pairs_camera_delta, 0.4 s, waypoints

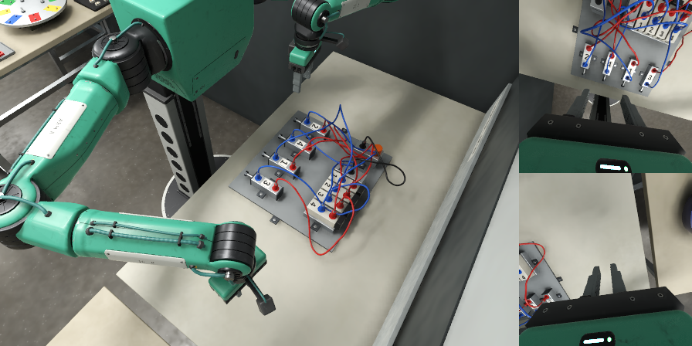R -38 244 734, 2 57 82, -69 60 -39, 20. L 123 -266 987, 0 57 82, -48 72 -50, 60. Base. Camera 956, -1 -57 -82

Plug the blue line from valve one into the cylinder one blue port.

R: position x=+0 y=+0 z=+0 rotation rx=-0.1 ry=+0.0 rz=+0.0 | L: position x=+136 y=-67 z=+55 rotation rx=+0.2 ry=+4.6 rz=+6.7 | base forward=+0 left=+0 turn_left=+0.0
